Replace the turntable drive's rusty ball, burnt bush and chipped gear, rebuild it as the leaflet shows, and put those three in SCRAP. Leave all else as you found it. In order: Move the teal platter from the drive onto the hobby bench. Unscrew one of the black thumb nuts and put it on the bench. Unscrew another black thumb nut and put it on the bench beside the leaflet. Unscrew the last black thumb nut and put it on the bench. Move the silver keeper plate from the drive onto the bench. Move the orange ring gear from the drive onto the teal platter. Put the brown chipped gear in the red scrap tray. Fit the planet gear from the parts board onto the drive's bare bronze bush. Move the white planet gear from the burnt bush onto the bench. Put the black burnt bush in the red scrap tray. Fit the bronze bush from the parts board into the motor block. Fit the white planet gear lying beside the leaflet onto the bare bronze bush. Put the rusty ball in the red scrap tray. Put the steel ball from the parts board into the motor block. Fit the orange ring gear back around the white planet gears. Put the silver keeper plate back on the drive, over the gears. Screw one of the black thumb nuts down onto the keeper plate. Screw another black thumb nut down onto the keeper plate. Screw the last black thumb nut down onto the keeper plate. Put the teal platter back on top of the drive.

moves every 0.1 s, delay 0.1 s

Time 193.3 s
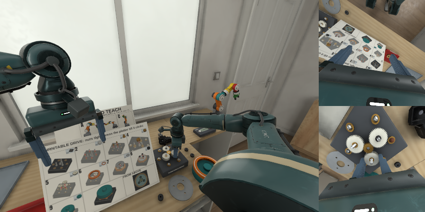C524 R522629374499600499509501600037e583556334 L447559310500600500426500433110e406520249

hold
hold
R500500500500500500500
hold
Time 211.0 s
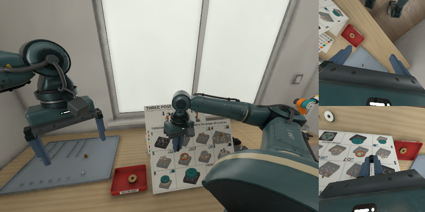C524 R519593346500600500410500456012e594548326 L447558310500600500426500433110e408520250

B527534532
B529536534
B531537535
B531538536
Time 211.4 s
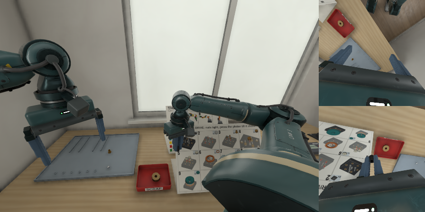C524 R519593346500600500410500456012e591548327 L447558310500600500426500433110e407520249

B529537535
B527534532
B525530528
B521525524
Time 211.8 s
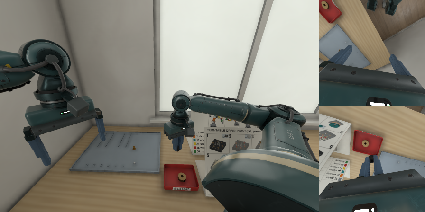C524 R519593346500600500410500456012e591548327 L447558310500600500426500433110e407520249

B516519519
B511513514
B506507507
hold
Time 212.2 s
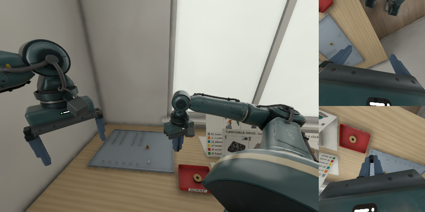C524 R519593346500600500410500456012e592548327 L448558310500600500426500433110e407520249

hold
hold
hold
hold
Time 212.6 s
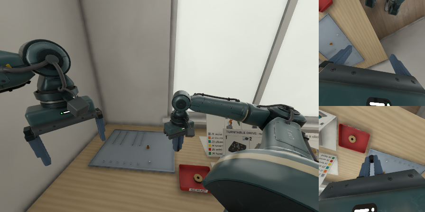C524 R519593346500600500410500456012e591548327 L447558310500600500426500433110e407520249

hold
hold
R506513502500505500500
R512529505500512500500
R520546507500519500500
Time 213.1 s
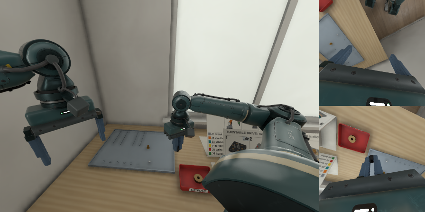C524 R520596346500600500408500460012e593547325 L448558310500600500426500433110e407520249

R524557509501523500500
R526562510501524500500
R525560510500523500500
R520550508500518500500
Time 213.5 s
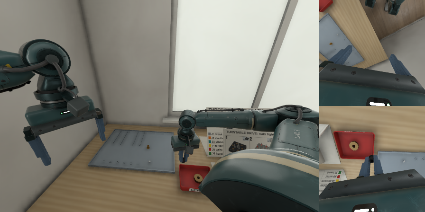C524 R528617349500600500401500487012e596546322 L447558310500600500426500433110e407520249

R514537505501512500500
R507519502501507500500
R502506500
R500500500
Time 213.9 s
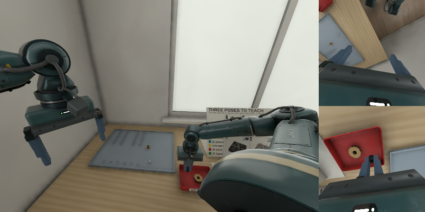C524 R535633351500600500400500507012e596546322 L447558310500600500426500433110e407520249

hold
R500501500
R500509500
R500518500
R500520500
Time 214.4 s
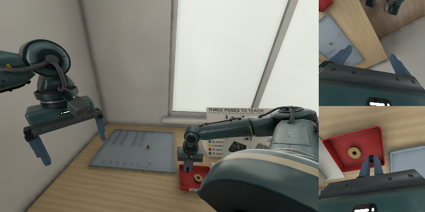C524 R535635351500600500400500508012e595547323 L447558310500600500426500433110e407520249

R500516500
R500509500
R500505500500500500510
R500502500500500500508
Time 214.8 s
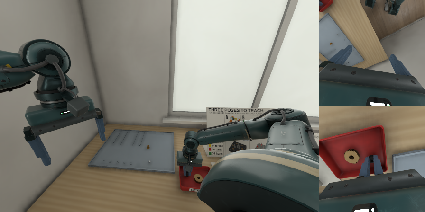C524 R535641351500600500400500508012e594549324 L447558310500600500426500433110e407520249

hold
hold
R500499500
R500494500
R500487500
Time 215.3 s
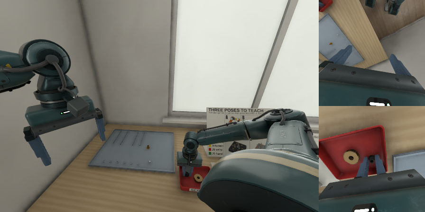C524 R535641351500600500400500508020e594549324 L447558310500600500426500433110e407520249

R499478500
R498471502500498500509
R489471510500489500500
R477475521500478500500
